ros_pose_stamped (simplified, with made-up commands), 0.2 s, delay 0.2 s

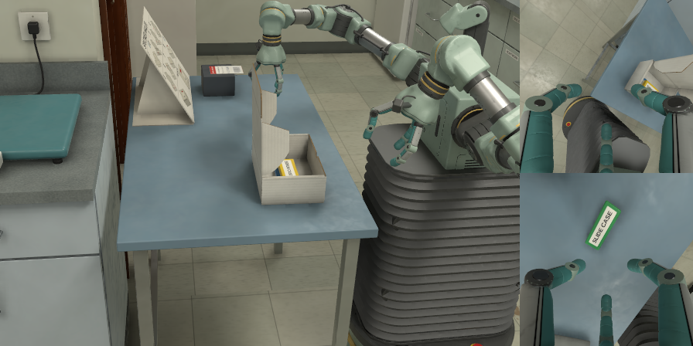R 490 -407 79, -1 0 -100, -98 19 1, 70, tips 0 -43 147, 37 21 146, -37 22 146. L 358 362 247, 42 -16 -90, 81 -38 44, 81, tips 0 49 147, 42 -24 147, -42 -24 147. Base. Camera 822 1558 867, -14 -86 -49, -99 14 3
right_pose: {position: {x: 0.4898, y: -0.4072, z: 0.0791}, orientation: {x: 0.638, y: -0.770, z: -0.002, w: 0.002}}
right_gripper: {position: 0.0698}
right_thumb: {thumb_x: 0.0000, thumb_y: -0.0425, thumb_z: 0.1466}
right_index: {index_x: 0.0372, index_y: 0.0215, index_z: 0.1465}
right_middle: {middle_x: -0.0374, middle_y: 0.0216, middle_z: 0.1465}
left_pose: {position: {x: 0.3581, y: 0.3615, z: 0.2472}, orientation: {x: 0.818, y: 0.528, z: 0.136, w: 0.183}}
left_gripper: {position: 0.0809}
left_thumb: {thumb_x: 0.0000, thumb_y: 0.0486, thumb_z: 0.1468}
left_index: {index_x: 0.0421, index_y: -0.0243, index_z: 0.1470}
left_middle: {middle_x: -0.0418, middle_y: -0.0239, middle_z: 0.1468}
base: {forward: 0.0000, left: 0.0000, turn_left: 0.000}

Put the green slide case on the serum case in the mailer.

right_pose: {position: {x: 0.5093, y: -0.4642, z: 0.0601}, orientation: {x: 0.630, y: -0.776, z: 0.000, w: -0.001}}
right_gripper: {position: 0.0699}
right_thumb: {thumb_x: 0.0000, thumb_y: -0.0428, thumb_z: 0.1466}
right_index: {index_x: 0.0375, index_y: 0.0216, index_z: 0.1465}
right_middle: {middle_x: -0.0377, middle_y: 0.0217, middle_z: 0.1465}
left_pose: {position: {x: 0.3582, y: 0.3612, z: 0.2472}, orientation: {x: 0.818, y: 0.528, z: 0.135, w: 0.183}}
left_gripper: {position: 0.0808}
left_thumb: {thumb_x: 0.0000, thumb_y: 0.0492, thumb_z: 0.1468}
left_index: {index_x: 0.0418, index_y: -0.0238, index_z: 0.1465}
left_middle: {middle_x: -0.0415, middle_y: -0.0244, middle_z: 0.1463}
base: {forward: 0.0001, left: 0.0000, turn_left: 0.000}
